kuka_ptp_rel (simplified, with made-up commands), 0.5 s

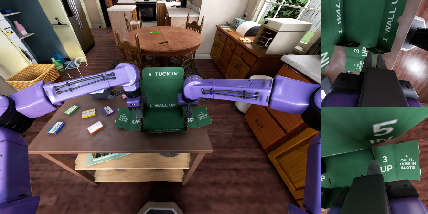R joints 121 27 54 95 -65 -66 77, 595 -111 876, 38 3 -92, 7 -100 0, 0. L joints 109 38 80 98 -41 -103 4, 503 112 920, 1 -9 -100, -100 -5 0, 18. Torso joints 633. Base. Head 2 46. Camera 129 3 1351, 70 2 -72, 3 -100 0

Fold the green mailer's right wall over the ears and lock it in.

L: PTP_REL {A1 -1.80, A2 -0.20, A3 -0.96, A4 0.38, A5 -3.05, A6 2.82, A7 -0.49}
